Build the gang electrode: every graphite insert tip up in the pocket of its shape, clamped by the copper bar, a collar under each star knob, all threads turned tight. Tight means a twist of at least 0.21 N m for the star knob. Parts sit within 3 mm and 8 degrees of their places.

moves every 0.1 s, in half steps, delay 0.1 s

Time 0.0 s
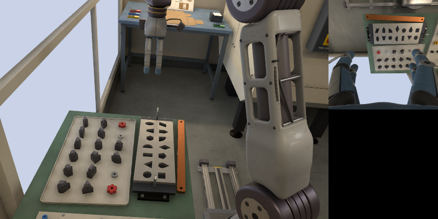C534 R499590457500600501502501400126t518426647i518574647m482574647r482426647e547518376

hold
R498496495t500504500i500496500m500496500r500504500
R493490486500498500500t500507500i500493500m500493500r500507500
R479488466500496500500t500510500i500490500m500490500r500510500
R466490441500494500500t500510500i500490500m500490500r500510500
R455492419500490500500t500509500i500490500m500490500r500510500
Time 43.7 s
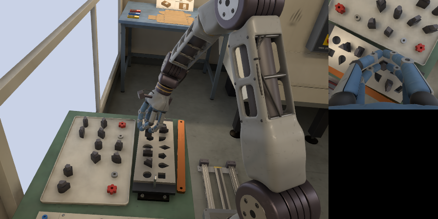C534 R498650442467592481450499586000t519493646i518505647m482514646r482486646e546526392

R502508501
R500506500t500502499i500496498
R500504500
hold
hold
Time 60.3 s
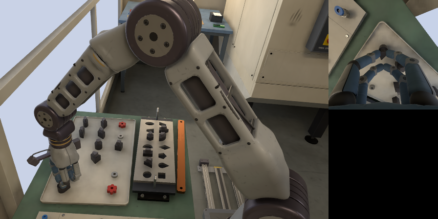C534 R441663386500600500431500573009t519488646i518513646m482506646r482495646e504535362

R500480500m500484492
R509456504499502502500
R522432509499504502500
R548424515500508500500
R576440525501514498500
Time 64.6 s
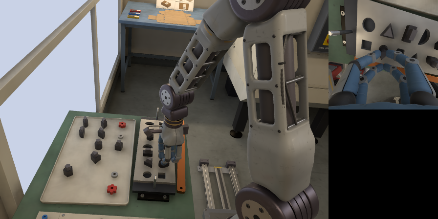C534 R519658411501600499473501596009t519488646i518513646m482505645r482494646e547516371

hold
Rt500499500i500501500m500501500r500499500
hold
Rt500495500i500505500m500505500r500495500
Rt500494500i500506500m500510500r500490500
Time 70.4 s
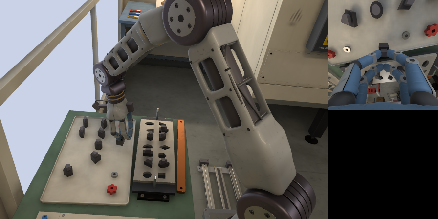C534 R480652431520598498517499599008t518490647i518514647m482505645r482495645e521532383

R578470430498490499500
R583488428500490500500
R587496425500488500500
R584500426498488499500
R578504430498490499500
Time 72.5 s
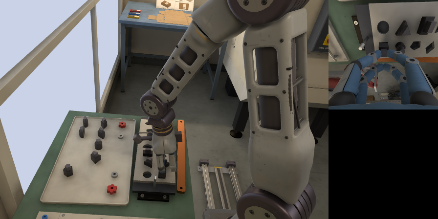C534 R518654398520598501499499600008t518490647i518514647m482505645r482495645e543514362

R500510500
R500510500
R500508500
R500508500
hold
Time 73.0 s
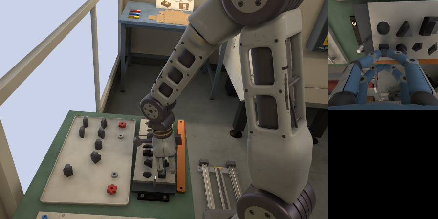C534 R518657398520598502499498600008t518490647i518514647m482505645r482495645e542515364

R500502500
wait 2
Rt500507497i500489496m500492496r500508496
Rt500500501i500499500m500499500r500501500
Rt500499500i500501500m500501500r500499500
hold
Rt500499499i500501499m500501499r500499499
Ri500501500
Rt500495500i500505500m500505500r500495500
Rt500493500i500507500m500510501r500490501
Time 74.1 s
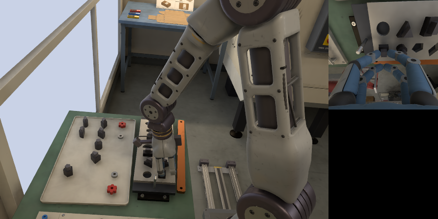C534 R518657398520598502499498600013t518487647i518517647m482508645r482492645e541515364

Ri500505499m500510501r500490501
Ri500501499r500493501
hold
Rt500500499i500497500m500502500
Rr500499500
R500498500
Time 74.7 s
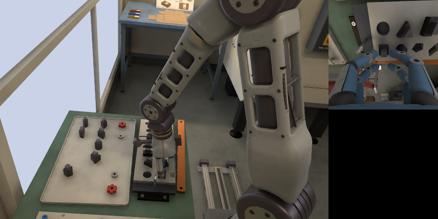C534 R518657398520598502499498600024t518481647i518521646m482518646r482482646e541515364

R500490500
R500478500
R491462501
R473444502499500502500
R444450501500500504500t500498500i500503500m500503500r500497500
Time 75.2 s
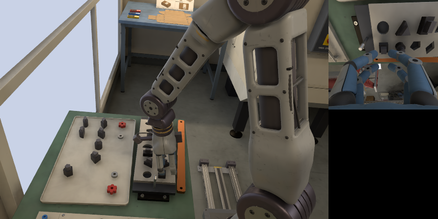C534 R517653398520598502499498600022t518481646i518519646m482519646r482481646e544514361

R413474501500500506500
R393496504499500508500m500502500
R386502503498502510500i500501500
R386502503498502510500
R386504503500500511500
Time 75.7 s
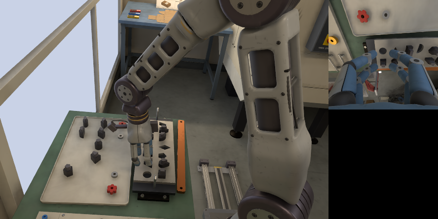C534 R495646398514599501500499600027t518479646i518522647m482521646r482479646e538515360

R386504503500500511500
R386502503500500511500
R386502503500500511500
R387502501500500511500
R389506502500500511500
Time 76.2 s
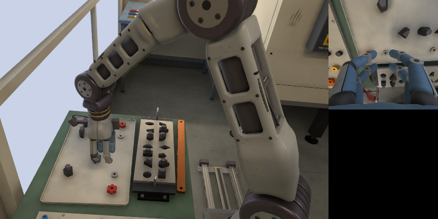C534 R468647399507600501500499600027t518479646i518521647m482521646r482479646e523522364

R395510502498500510500
R419524502499500508500
R456544501
R485550500
R498540499
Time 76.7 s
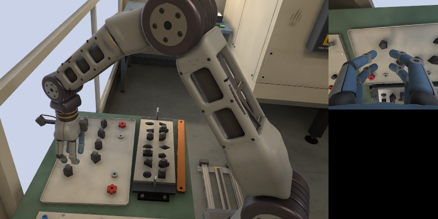C534 R442652399500600500500500600027t518479646i518521647m482521646r482479646e510532367

R500524500
R500512500
hold
hold
hold
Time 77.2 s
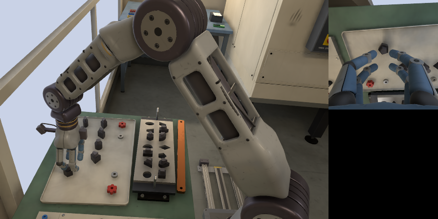C534 R441658399499600500500500600027t518479646i518521647m482521646r482479646e507534368

R500506500
R500512500
R502520501
R502522501
R500520500
R500512500
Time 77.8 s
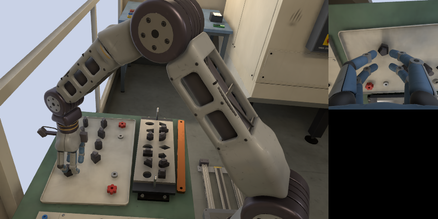C534 R442662399499600500500500600027t518479646i518521647m482521646r482479646e505536369

hold
hold
Rt500501500i500498500m500499500r500501500
Rt500504500i500495500m500496500r500504500
hold
Rt500504500i500495500m500496500r500504500
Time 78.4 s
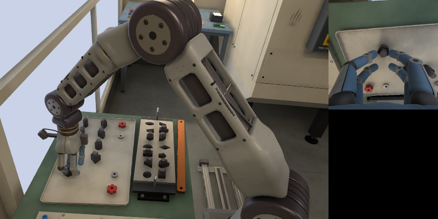C534 R442663399499600500500500600022t518481646i518519647m482519646r482480646e505537369

Rt500504500i500495500m500496500r500504500
Rt500504500i500495500m500496500r500504500
Rt500504500i500495500m500496500r500504500
Rt500499500i500500499m500496500r500504500
Ri500500499m500496500r500504500
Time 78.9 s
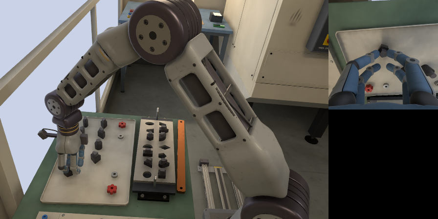C534 R442663399499600500500500600013t518485647i518515647m482514646r482486646e505537369

Rm500496500r500505500
Rm500495500r500505500
Rm500495500r500505500
Rm500495500r500505500
Rt500501500i500499500m500499500r500501500
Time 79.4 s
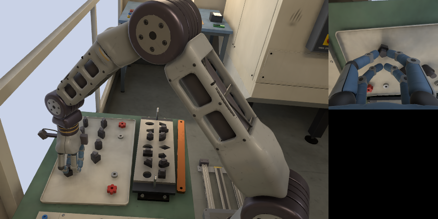C534 R442663399499600500500500600016t518483647i518515646m482508647r482492647e505537369

Rt500506498i500491497m500493496r500507496
Rt500511496i500484494m500486493r500514493
R500498500t500513495i500481492m500483491r500517491
R500488500i500483493
R502470501
R516444504t500512495
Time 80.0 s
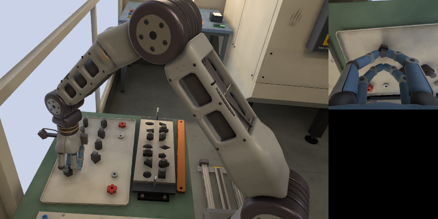C534 R442662399499600500500500600011t518486646i518513646m482505645r482495646e505536369

R532426511500496500500
R561430519500492500500
R584448526500490500500
R604472530500488500500
R610490532501486498500
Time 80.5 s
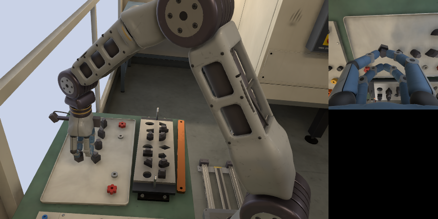C534 R454647403498600501495499600011t518486646i518513646m482505645r482495645e519526366

R611498535501486498500
R609500534501488498500
R612500533498488499500
R610500532500486500500
R610498532501486498500
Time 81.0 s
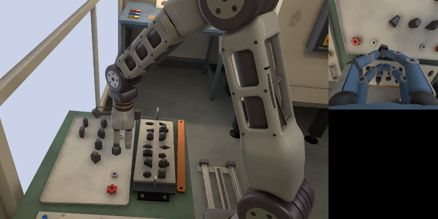C534 R482646412499600500483500599011t518486646i518513646m482505645r482495645e535518367

R608500531501486498500
R606504532501488498500
R596510529501488498500
R577522523501490498500
R558530517501494498500
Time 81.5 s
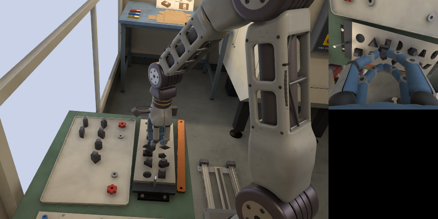C534 R510647420499600500472499596011t518486646i518513646m482505645r482495645e548515368

R532532511
R516524504500498500500
R504518500
R500510500
R497506501501500498500
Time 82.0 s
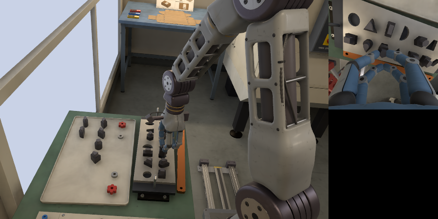C534 R519653422499600500468499595011t518486646i518513646m482505645r482495645e549516373

R500504500
hold
hold
hold
R499502502498502499500
R499504502496504498500
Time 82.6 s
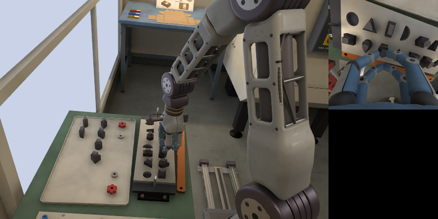C534 R518655422500600501468499595011t518486646i518513646m482505645r482495645e548517374

R499506502
R500508500
R500510500
R500510500
R500510500
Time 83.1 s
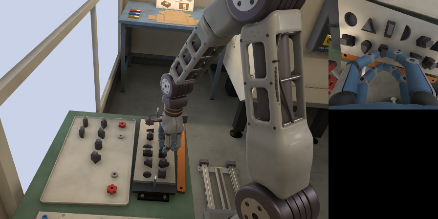C534 R518656423500600499470501595011t518486646i518513646m482505645r482495645e547518376

R500510500
hold
R500504500
hold
hold
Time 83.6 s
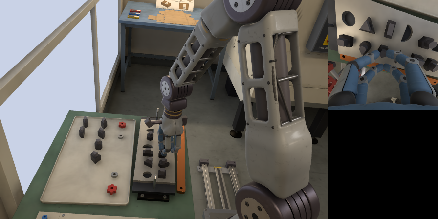C534 R518658423500600499470501595011t518486646i518513646m482505645r482495645e546518377

hold
Rt500506498i500491497m500492497r500508497
Rt500501500i500499500m500499500r500501500
Rt500499500i500501500m500501500r500499500
hold
Rt500499499i500501499m500501499r500499499
Rt500499500
Rt500495500i500505500m500505500r500495500
Rt500493500i500506500m500510500r500490500
Rt500495500i500505501m500511501r500489501
Rt500499500m500509501r500491501
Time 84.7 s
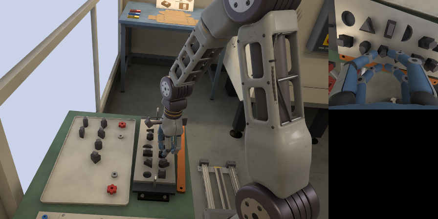C534 R518658423500600499470501595022t518480646i518518646m482511646r482489646e546519377

hold
R500498500t500502500
R500490500
R498480499
R484474498498496504500
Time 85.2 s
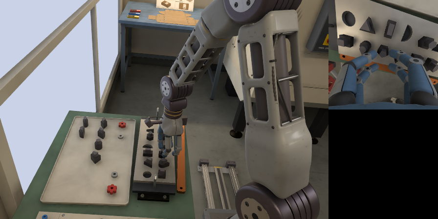C534 R518658423500600499470501595025t518479646i518521647m482520647r482480647e547518377

R457474493497486507500
R430480491495478511500t500499500m500501500r500498500
R409488489494474515500
R399496487493470517500r500499500
R398498486491468516500m500501500
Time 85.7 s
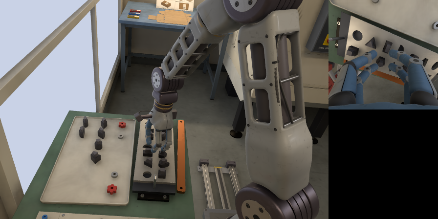C534 R508652421495600496459501591026t518479646i518521647m482520647r482479647e545518374

R397500488491468516500
R397498488489470517500
R397498488489470517500
R396498490489468515500
R400500491488470514500
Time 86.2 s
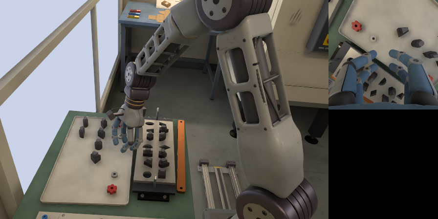C534 R481651417484598485436501577026t518479646i518521647m482521647r482479647e533523378

R406500492488472513500
R421506493489476511500
R438516494490482509500
R460524497493488506500
R481522499
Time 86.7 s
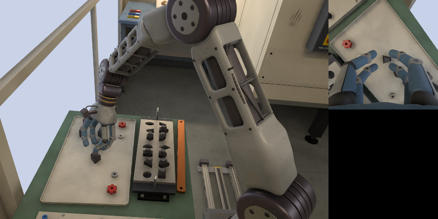C534 R455652414479593470418500557026t518479646i518521647m482521647r482479647e521533384

R496516500
R500510500
R502506501
hold
hold
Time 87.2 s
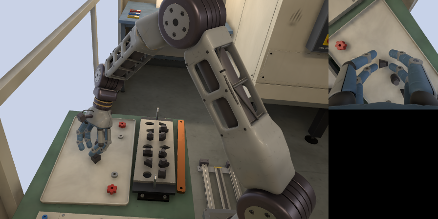C534 R453656414479593469416500555026t518479646i518521647m482521647r482479647e518536386

hold
R500506500
R500512500
R501518498
R503520499
R500520500
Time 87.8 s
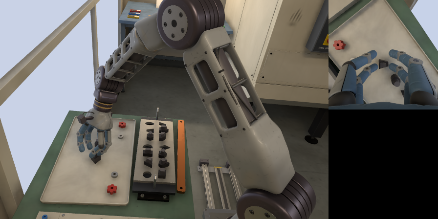C534 R453658414479593469416500555026t518479646i518521647m482521647r482479647e517537387

R500514500
hold
hold
Rt500501500i500498500m500498500r500502500
Rt500504500i500495500m500495500r500505500
Ri500495500
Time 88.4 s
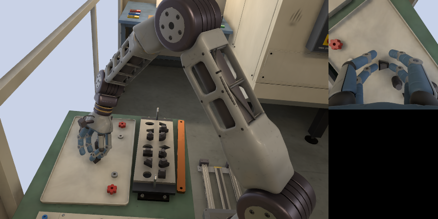C534 R453661414479593469416500555025t518479646i518520647m482521647r482479647e516538388

Rt500504500i500495500m500495500r500505500
Rt500504500i500494500m500495500r500505500
Rt500504500i500495500m500495500r500505500
Rt500504501i500494500m500498500r500502500
Rt500504501i500494500m500500499r500500499
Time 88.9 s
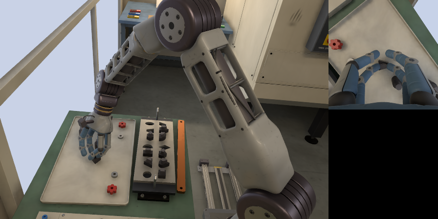C534 R453661414479593469416500555010t518486646i518512647m482515647r482485647e516538388

Rt500505500i500494499m500500499r500500499
Rt500506500i500494500
Rt500506500i500496500
Rt500505500
R500498500t500503498i500495497m500494498r500505498
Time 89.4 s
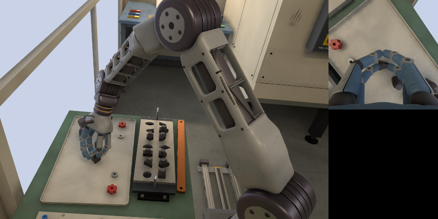C534 R453661414479593469416500555000t518492647i518506647m482516647r482484647e516538388

R502488501
R505472504500498500500t500504498i500493497m500493499r500507499
R519454517500492500500m500493499r500507499
R537442530500486500500
R560450548500480500500r500507498
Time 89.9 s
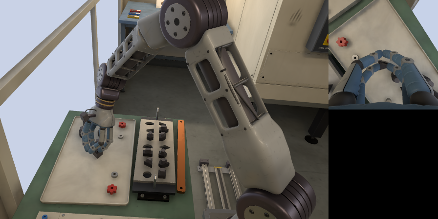C534 R456655416480593468414499552000t518493647i518505647m482514647r482485647e519536387

R578470562500472500500t500504498
R588488571500468500500
R590498571500468500500
R590502571501468498500
R590500569501468498500t500503498
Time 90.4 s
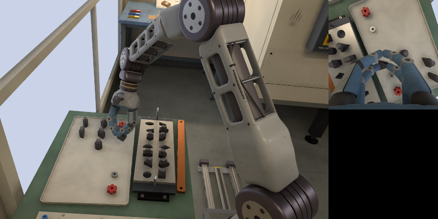C534 R477649433488593464404499529000t518493647i518505647m482514647r482485647e529534393

R585500567501470498500
R579504565500472500500i500495497
R567506553500476500500i500495498
R553508544501480498500
R536510528501486498500
